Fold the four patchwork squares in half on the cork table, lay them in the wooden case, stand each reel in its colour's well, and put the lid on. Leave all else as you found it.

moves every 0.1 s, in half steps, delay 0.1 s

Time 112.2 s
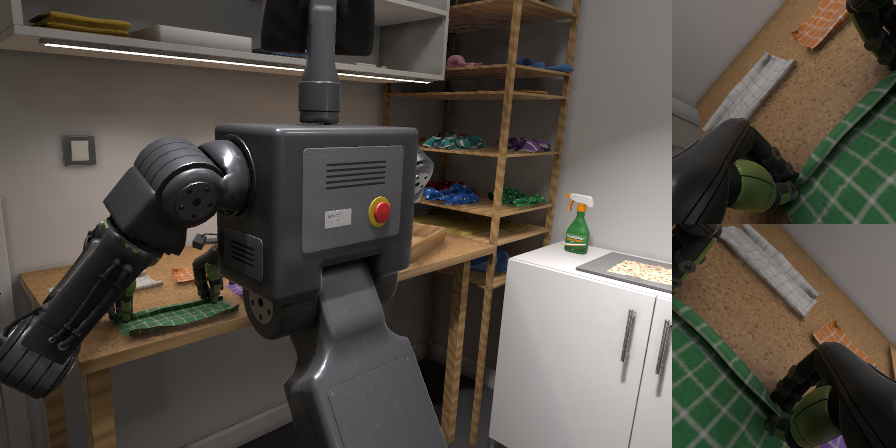C512 R430608526500600500420500560010t515526625i521552626m504549626r487548622l472549609e521582528 L393608496500600500542500409000t514465626i521453624m504450625r487452622l472450609e404582402

R503506499t501512498m500498499 Lt506458479i498518490m501511495
Rt502526493i499489496m500495497 Li499519490
Rt504538486i498484492m501492495 Lm503508496
Rt504534484i497482491m501491495
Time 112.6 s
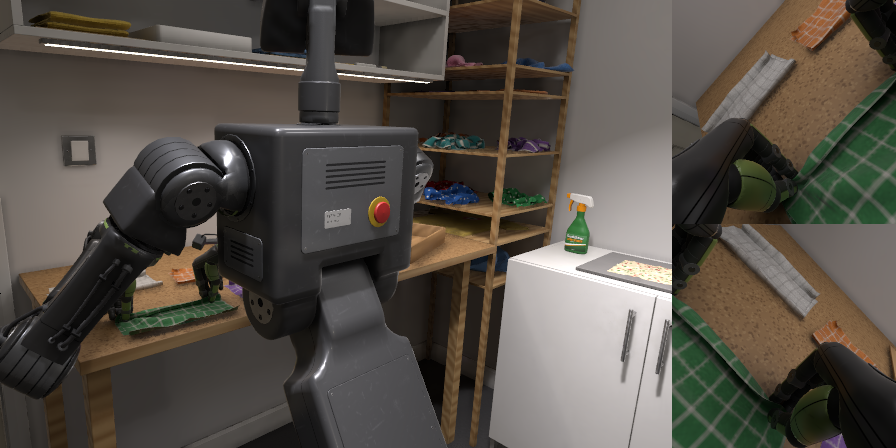C512 R430608526499600500420500560000t516535623i522548625m504546625r487547622l472549609e521583528 L393608496500600500542500409000t514461625i521451625m502453624r487453622l472451609e404582402

R504506500t503532485i497481491
R504506500 Lm499510495
Ri497480490 Lt505463481
R504508500t503532484i497479490
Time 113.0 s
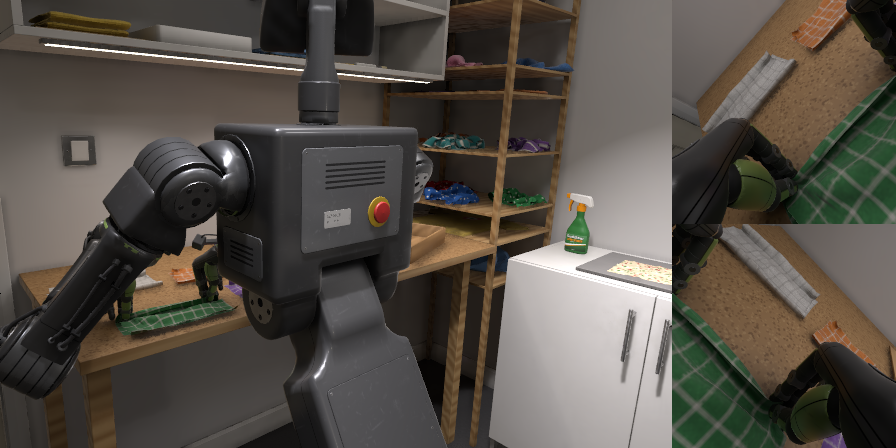C512 R430608526499600500420499560000t516537623i521549625m505546625r487547622l472549609e521583528 L393608496500600500542500409000t514461625i521451625m505452625r487453622l472451609e404582402

hold
hold
hold
R504506500
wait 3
R506494499 L500494496
R507480497 L502478494
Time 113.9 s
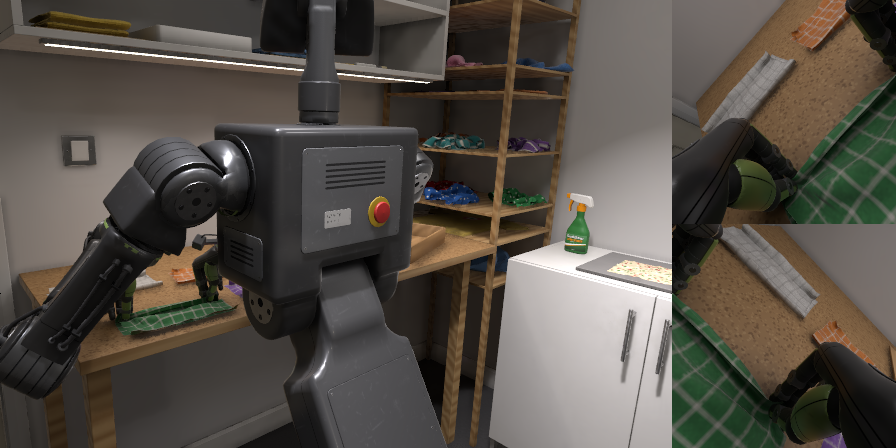C512 R430608526499600500420499560000t516537623i521549625m505546625r487547622l472549609e521583528 L393608496500600500542500409000t514460625i521450625m504452625r487453622l472451609e404582402

R507460497 L504460493500498500500
R508446495500498500500 L507448493
R510440495 L507442493
R510440495502498501500 L507442493502500501500
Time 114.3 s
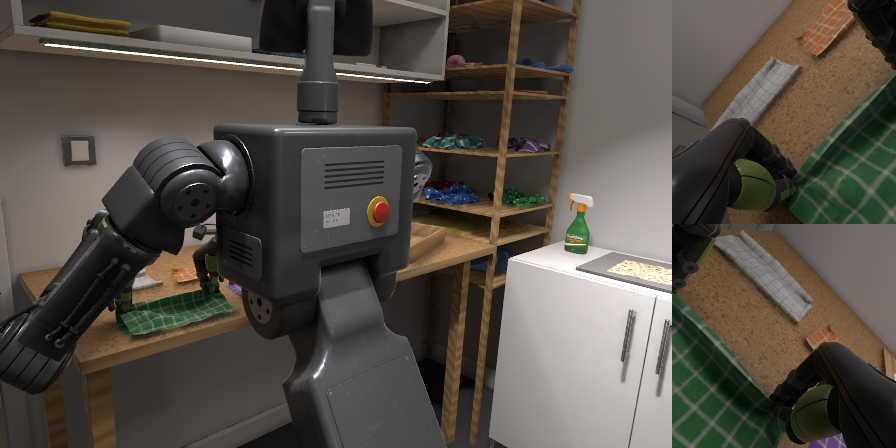C512 R431601525500600500420500560000t516537623i521549625m505546625r487547622l472549609e519581529 L394601495500600500543500410000t514460625i521450625m504452625r487453622l472451609e402581402

R508442495503498502500 L507444493503500502500
R509444496505500503500 L509444494505498503500
R508442498505500503500 L509442494504498505500
R507444500505498503500 L509444496504498505500
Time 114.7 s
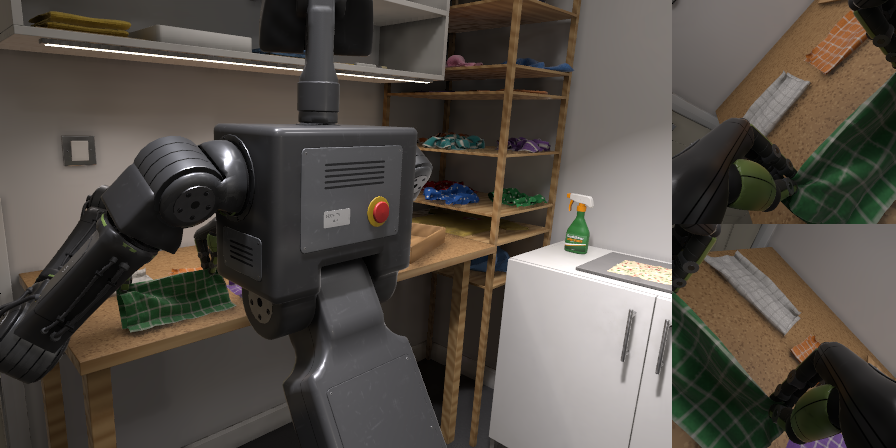C512 R432588524498600502419497559000t516537623i521549625m505546625r487547622l472549609e516578532 L395589494499600502544503410000t514460625i521450625m504452625r487453622l472451609e399578405

R507444504507496504500 L507444500506498506500
R504444509506496506500e487474520 L507444504506498506500
R500444514506496506500 L505444510506496506500
R499448521506496506500 L503446514507496504500
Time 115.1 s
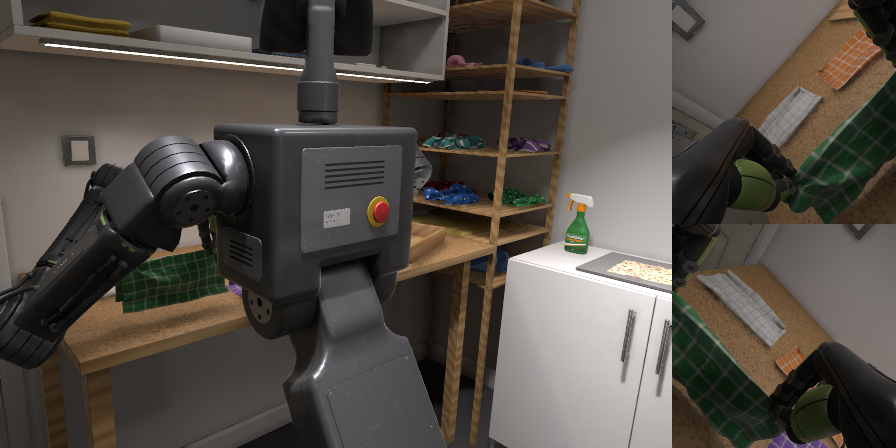C512 R432576525495600506418492557000t516537623i521549625m505546625r487547622l472549609e512573535 L396576494494600506545508411000t514460625i521450625m504452625r487453622l472451609e396575410

R498448522506496506500 L502446515506496506500
R498450522507496504500 L502448515506496506500
R499460516507496504500 L501460513506496506500
R501472510 L502472508
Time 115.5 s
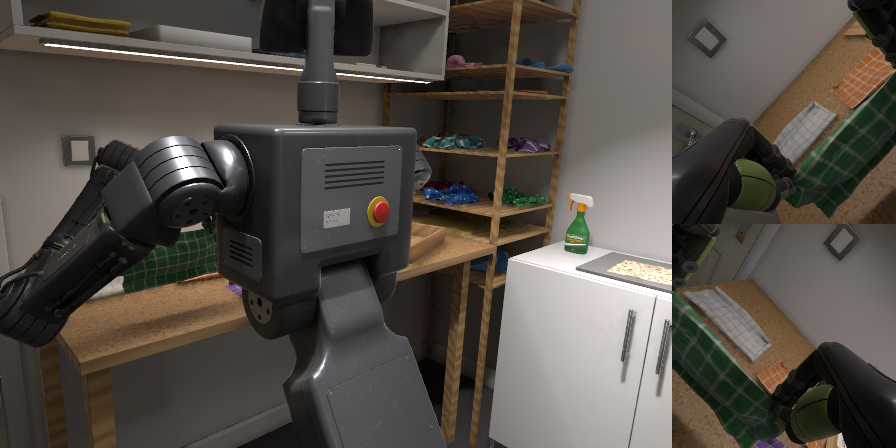C512 R431565530490599511417486554000t516537623i521549625m505546625r487547622l472549609e510568539 L396565498490599511548514413000t514460625i521450625m504452625r487453622l472451609e394571418

R501484506 L502484501502500501500
R502494501501500503500 L501494498
hold
hold
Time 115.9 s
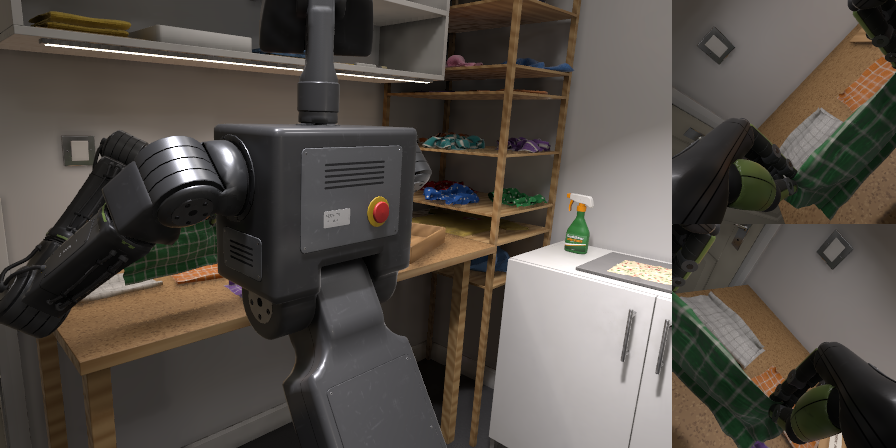C512 R431561532489599513417484553000t516537623i521549625m505546625r487547622l472549609e509566540 L396561499489599512548516414000t514460625i521450625m504452625r487453622l472451609e393570421

hold
hold
hold
hold
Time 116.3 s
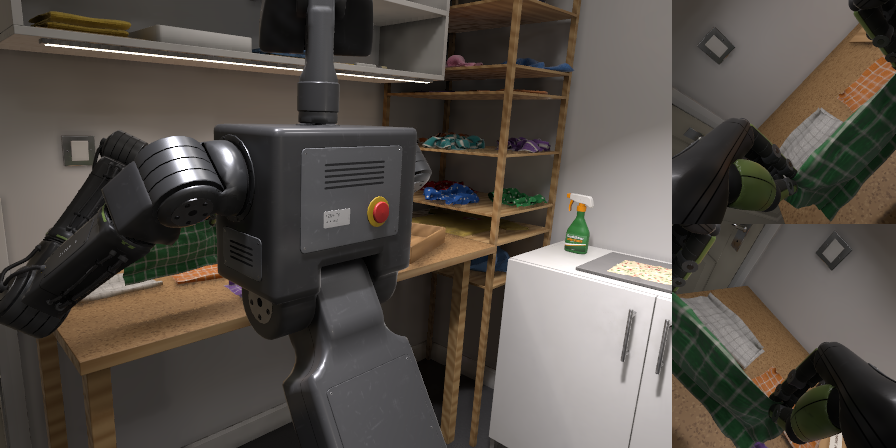C512 R431561532488598513417483553000t516537623i521549625m505546625r487547622l472549609e509566540 L396561499489599512548516414000t514460625i521450625m504452625r487453622l472451609e393570421

hold
hold
B500498500
B500493501
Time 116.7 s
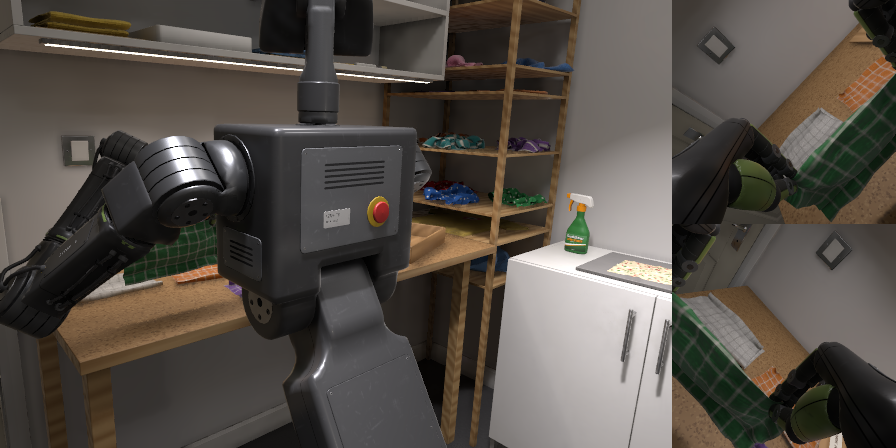C512 R431561532488599513417483553000t516537623i521549625m505546625r487547622l472549609e509566540 L396562499489599512548516414000t514460625i521450625m504452625r487453622l472451609e393570421

B500488501
B499482501
B499476501
B499471502
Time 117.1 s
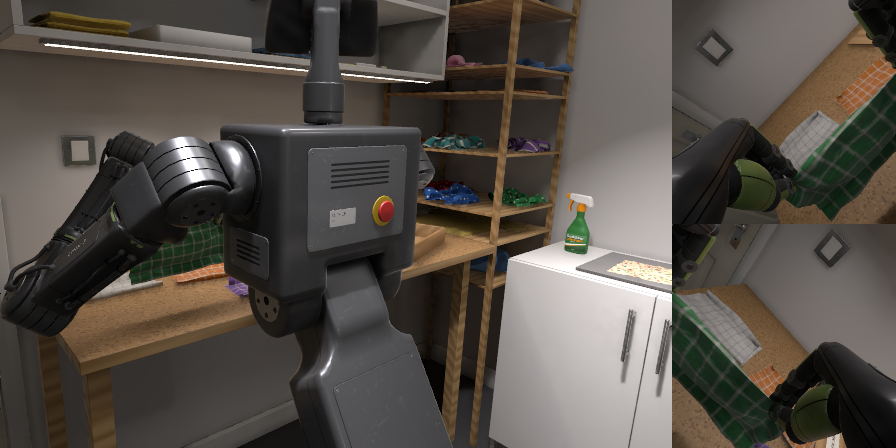C512 R434561534488599513417483553000t516537623i521549625m505546625r487547622l472549609e513566543 L399562502489599512548516414000t514460625i521450625m504452625r487453622l472451609e397570424

B499466503
B499462503
B498457503
B498453504
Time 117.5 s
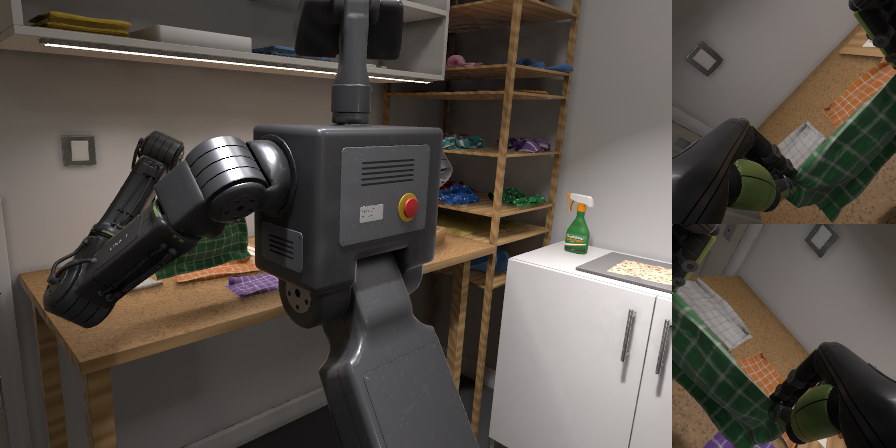C512 R445561543488599513416483552000t516537623i521549625m505546625r487547622l472549609e523566553 L410562510488599512549516414000t514460625i521450625m504452625r487453622l472451609e408570433

B498449504
B498446504
B498443504
B498440505
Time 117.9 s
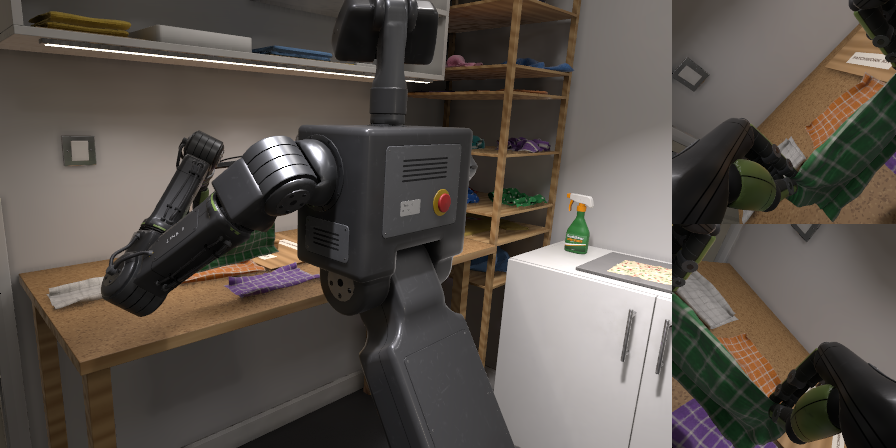C512 R461561557488599512416483551000t516537623i521549625m505546625r487547622l472549609e539566567 L427562523488599512550516415000t514460625i521450625m504452625r487453622l472451609e425570446

B498437505
B498435505
B498434505
L503498499 B498432505
